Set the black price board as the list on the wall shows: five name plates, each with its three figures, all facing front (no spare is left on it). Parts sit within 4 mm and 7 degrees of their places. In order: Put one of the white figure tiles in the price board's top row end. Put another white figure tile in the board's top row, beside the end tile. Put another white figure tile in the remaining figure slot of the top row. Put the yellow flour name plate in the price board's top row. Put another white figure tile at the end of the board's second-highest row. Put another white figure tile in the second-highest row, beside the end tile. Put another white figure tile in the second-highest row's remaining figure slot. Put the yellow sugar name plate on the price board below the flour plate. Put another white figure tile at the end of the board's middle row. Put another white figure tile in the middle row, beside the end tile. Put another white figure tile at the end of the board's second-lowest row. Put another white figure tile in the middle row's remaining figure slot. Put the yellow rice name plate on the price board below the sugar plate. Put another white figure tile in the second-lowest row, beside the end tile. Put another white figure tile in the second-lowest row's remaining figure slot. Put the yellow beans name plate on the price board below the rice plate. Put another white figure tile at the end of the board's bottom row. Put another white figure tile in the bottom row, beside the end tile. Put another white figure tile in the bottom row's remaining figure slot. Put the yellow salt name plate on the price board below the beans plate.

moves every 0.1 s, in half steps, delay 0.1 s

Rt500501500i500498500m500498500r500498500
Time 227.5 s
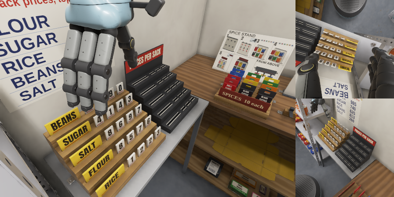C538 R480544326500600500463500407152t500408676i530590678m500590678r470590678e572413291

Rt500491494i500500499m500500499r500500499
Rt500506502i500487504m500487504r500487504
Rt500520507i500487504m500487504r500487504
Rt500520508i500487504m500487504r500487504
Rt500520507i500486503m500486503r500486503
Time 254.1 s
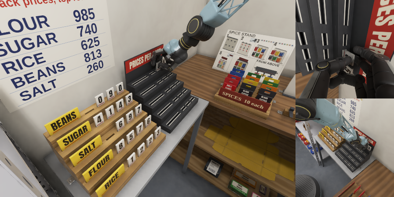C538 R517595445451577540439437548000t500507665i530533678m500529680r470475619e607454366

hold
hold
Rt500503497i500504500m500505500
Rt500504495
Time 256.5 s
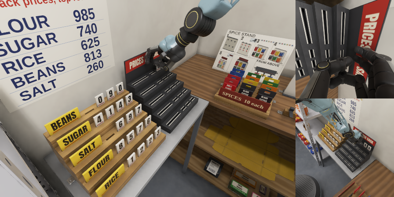C538 R504586422450577540439436547003t500510662i530537678m500536679r470475619e594439355

R432506412e429482471
R430504411e423482466
R430504411e421484465
R431504412e421486462
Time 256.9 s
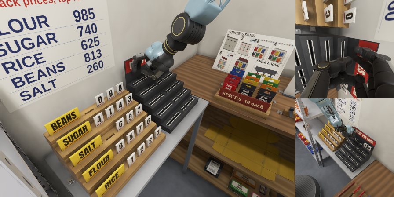C538 R492587405449577539439436547003t500510662i530536678m500536679r470475619e579435348

R430506414e422490460
R429506412499500502500e423492456
R431504416e423494453
R436504428e432496458
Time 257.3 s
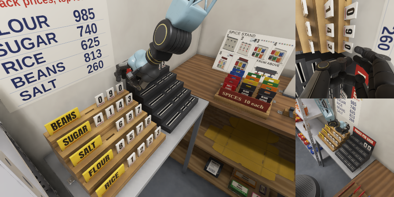C538 R477588387449577539440436548003t500510662i530536678m500536679r470475619e563434339

R445506447e443502466
R457508477e459508481
R470506500e475510493
R485502506e490506500
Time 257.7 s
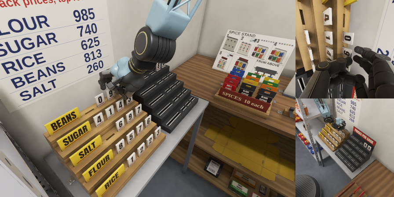C538 R466589378449577539440436548003t500510662i530536678m500536679r470475619e553435335

Re497502500
R500500500
hold
R500502500
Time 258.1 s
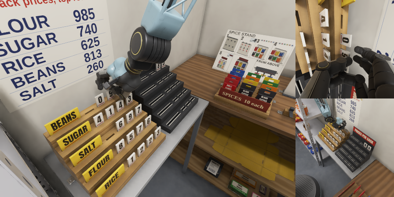C538 R465590379449577539440436548003t500510662i530536678m500536679r470475619e553435335

R501508498
R504516498
R503522500
R500522500
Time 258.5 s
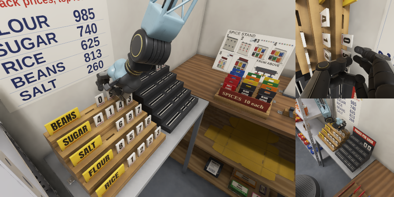C538 R465593378449577539440436548003t500510662i530536678m500536679r470475619e552437336

R496516502
R495512504
hold
R499502502
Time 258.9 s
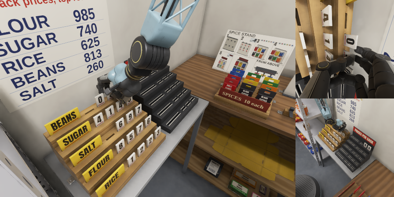C538 R464596379449577539440436548003t500510662i530536678m500536679r470475619e551440338

hold
hold
Ri500496500m500497501
Rm500496501
Rm500496501
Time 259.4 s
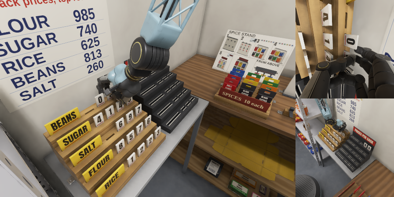C538 R464595379449577539440436548002t500510662i530535678m500535679r470475619e551440338

Rm500494500
Rm500494499
Rm500493499
Rt500499501m500493498
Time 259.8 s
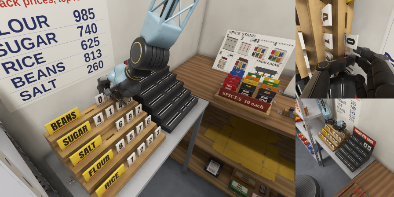C538 R464595379449577539440436548000t500509663i530533678m500531680r470475619e551440338

Rt500498502
Rt500498503
hold
hold
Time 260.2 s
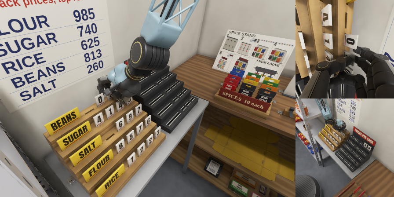C538 R464595379449577539440436548000t500508665i530533678m500529679r470475619e551440338

R500486500
R501468498
R508450496
R520440497
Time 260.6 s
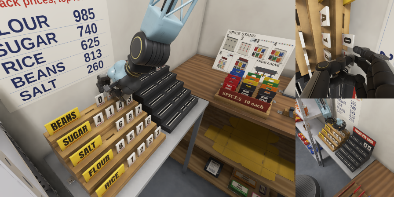C538 R466588378449577539440436547000t500507666i530533678m500529679r470475619e553435334

R539442518
R555452543501500498500
R564476564502500497500e560486521
R563498576505500496500e552504535
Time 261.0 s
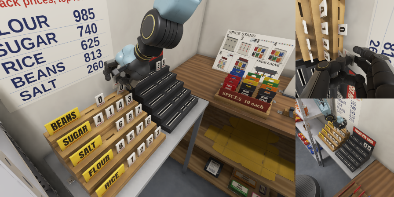C538 R475580386450577540439436547000t500507666i530533678m500529679r470475619e564428333

R560510579508502496500e537512534
R559510578511502496500e526512528
R559508578512502494500e522512524
R562510580513502493500e520514523
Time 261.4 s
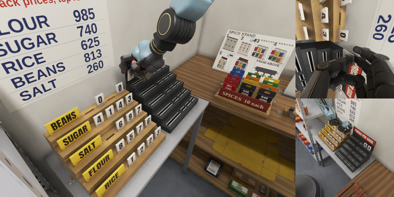C538 R488581403453575546437435543000t500507666i530533678m500529679r470475619e571430340

R562512580513502493500
R560510579512502494500
R559510578508502496500
R559512578507502498500
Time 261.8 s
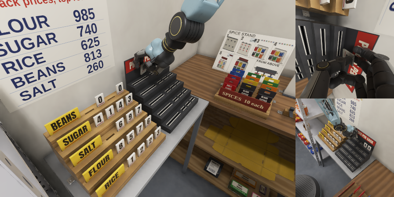C538 R501584420457574552435434538000t500507666i530533678m500529679r470475619e577434346

R552514567
R541514552
R526518532
R512518517
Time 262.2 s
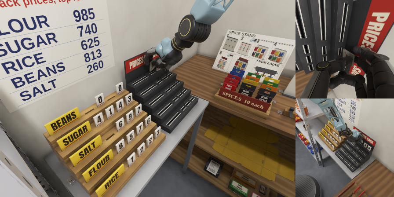C538 R510587432457573553435434538000t500507666i530533678m500529679r470475619e584439353

R504514505
hold
hold
hold
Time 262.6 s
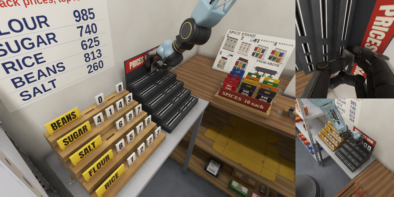C538 R511589433457573554435434537000t500507666i530533678m500529679r470475619e584440354

hold
hold
R498498499496500492500
R496498499491502485500
R492498501493504487500
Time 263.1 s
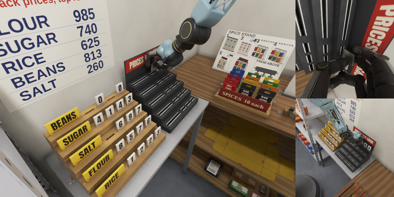C538 R511589433460575552433437539000t500507666i530533678m500529679r470475619e579439351

R494504501
R498508503
R496510502
R493508500
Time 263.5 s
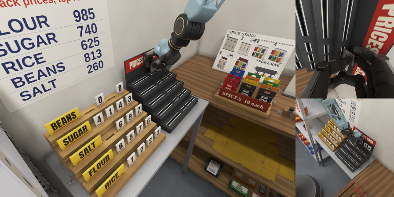C538 R509590433464578551431441541000t500507666i530533678m500529679r470475619e574439350

R495506496
R498504496
R498504496
R498504499495498504500
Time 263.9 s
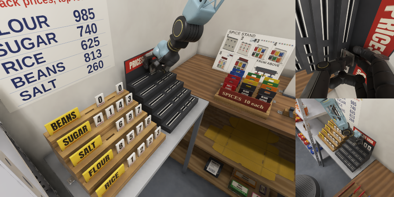C538 R509591433464578551431441541000t500507666i530533678m500529679r470475619e573440350

R502506504488498509500
R507506510486498512500
R507506510485498513500
R504508508485498513500
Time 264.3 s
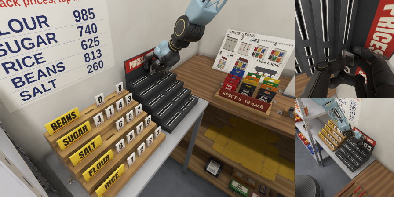C538 R509593434459580545434440545000t500507666i530533678m500529679r470475619e586444357

R504508508488498509500
R502508507492498507500
R499506502
Rt500503496
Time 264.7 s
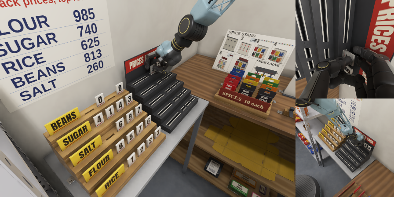C538 R509595435454580538437440549000t500507666i530532678m500529679r470475619e595448362

Rt500504495
Rt500504495
Rt500504495i500501500
Rt500503497i500505500m500505500
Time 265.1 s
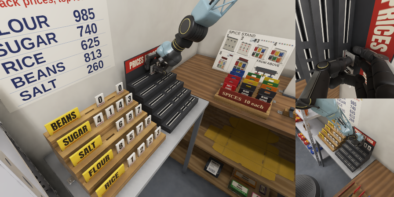C538 R509595435453580538437440549000t500510661i530532678m500529679r470475619e596448362

Rt500501500
R500500500i500505500
Rt500500502i500506500m500505500
Rt500498503i500506501m500505500
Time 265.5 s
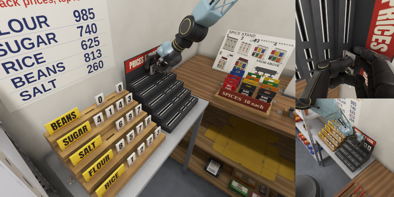C538 R510595435453580538437440549000t500511661i530534678m500534679r470475619e596448362

Rt500499502i500507501m500505500
Rt500499501i500507501
hold
hold
Rm500502501
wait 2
R496476502
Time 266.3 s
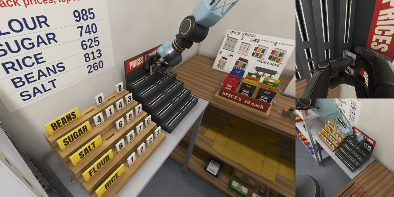C538 R510595434453580538437440549003t500510663i530536678m500536679r470475619e596449362

R496454499
R490450480
R482468458i500505500m500499499
R471492430498500499500t500500499
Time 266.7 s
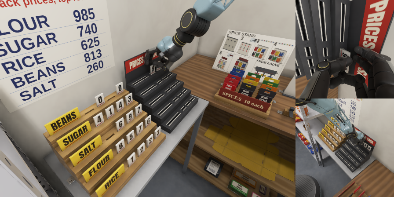C538 R508587432453580538437440549004t500510663i530540679m500537680r470475619e595441357

R465508408m500499499
R471512417
R483508457m500501500
hold
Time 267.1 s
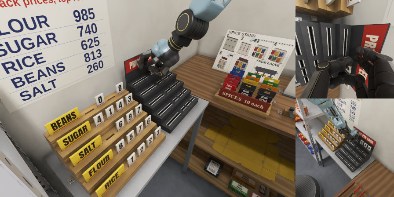C538 R502588415453580538437440549002t500510662i530541678m500535679r470475619e587437352

R502500501
hold
hold
hold
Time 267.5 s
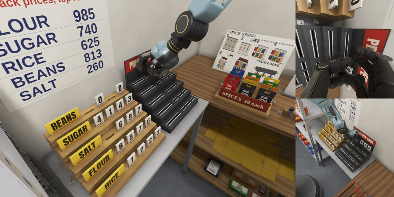C538 R502589415453580538437440549002t500510662i530541678m500536679r470475619e587437352

R496492489
R491488473
R482492451
R476506436
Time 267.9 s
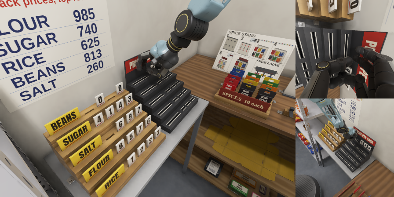C538 R501587411453580538437440549002t500510662i530541678m500536679r470475619e585434349

R470516421
R466522410
R465524405
R464526402
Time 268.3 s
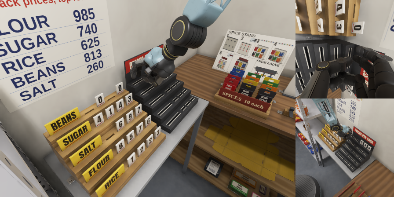C538 R493591392453580538437440549002t500510662i530541678m500536679r470475619e573433344

R466526403500500500500e443504479
R464526402502500501500
R464526402500500503500
R463526404500500503500
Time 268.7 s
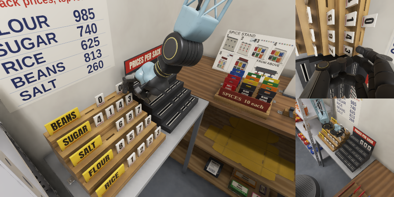C538 R487596374452579538437439549002t500510662i530541678m500536679r470475619e561434339

R465524405500500503500
R466526403502500501500e440522479
R463526404502500501500e439526478
R463526404500500503500e434526474
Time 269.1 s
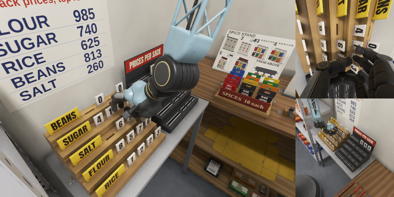C538 R478602350451578539439437548003t500510662i530541678m500536679r470475619e548439334

R464524402500498503500e432528470
R464524402502498501500e432530468
R466526403502500501500
R465526408
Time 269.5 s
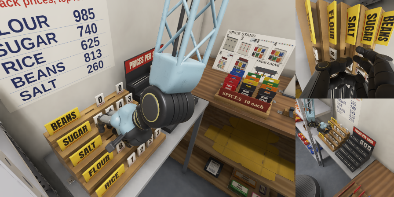C538 R471607332450577539439436547003t500510662i530541678m500536679r470475619e534445328

R469526418
R474524435
R486524459
R493522482
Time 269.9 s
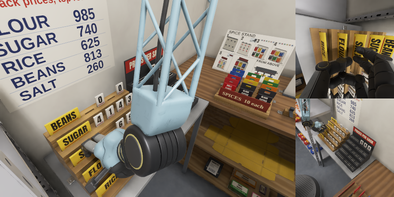C538 R465613316450577540440436548003t500510662i530541678m500536679r470475619e523451321

R498514496
R500506500
R500500500
hold
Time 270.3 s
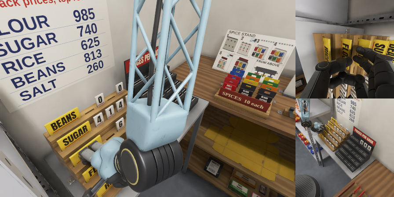C538 R465615315449577539440436548003t500510662i530541678m500536679r470475619e521453321

hold
hold
Ri500496500
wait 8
R500510500
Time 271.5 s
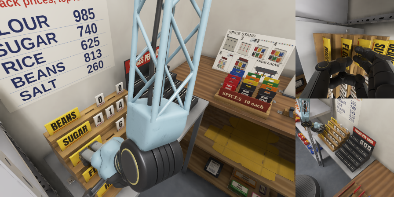C538 R465615315449577539440436547003t500510662i530537679m500536679r470475619e521453321

R499520502e495522514
R499524502
R502522501
R499516502
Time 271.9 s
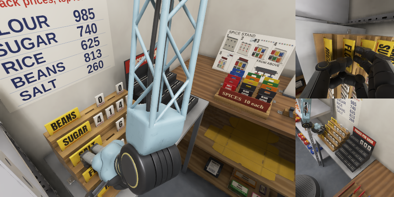C538 R465619315450577539440436548003t500510662i530537679m500536679r470475619e520458323

R496512502
R496506502
R499502502
hold
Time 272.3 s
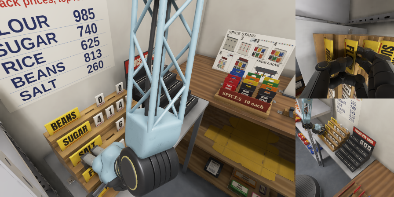C538 R464621316450577539440436547003t500510662i530537679m500536679r470475619e519459323

hold
Ri500495500m500495500
Rm500496501
Rm500496501
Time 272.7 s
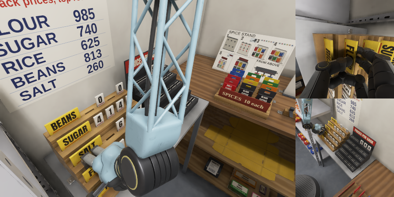C538 R464621316449577539440436548000t500510662i530533679m500533679r470475619e519459324

Rm500495500
Rt500499501m500494500
Rt500498502m500494499
Rt500498503m500494499
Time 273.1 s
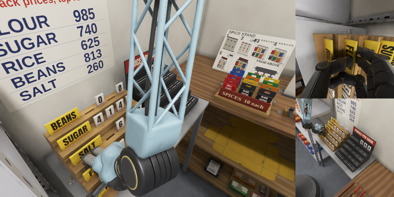C538 R464621316449577539440436547000t500509662i530533679m500530680r470475619e519459324

hold
hold
R500484500
R500466500
R506446495
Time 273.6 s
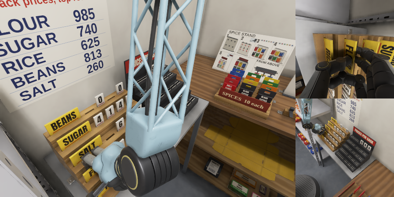C538 R464619316449577539440436547000t500508665i530532679m500529680r470475619e520456322

R515432497
R525422517e557422488
R533422543e574422502
R535442572
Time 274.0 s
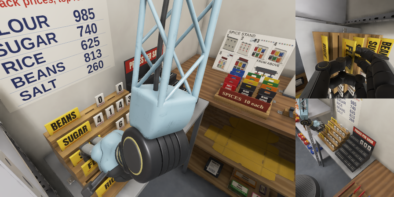C538 R468604318449577539440436547000t500507665i530532679m500529680r470475619e532440320

R536464591
R533478601
R534480604503500500500
R535480602e562486538
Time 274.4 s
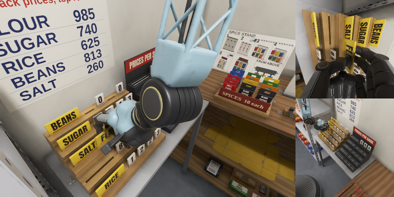C538 R475596337450577539439436547000t500507665i530532679m500529680r470475619e546433326

R533480601504500501500e562488540
R535482602e560492536
R535482602504502501500e557492531
R533480601
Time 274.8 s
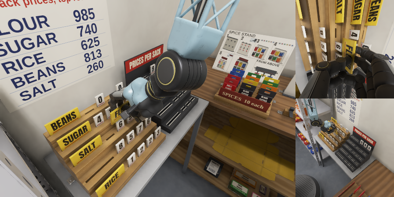C538 R483592359450576541440435546000t500507665i530532679m500529680r470475619e559431334

R533480601504502501500
R532482603
R533482601503500500500
R535480602503500500500
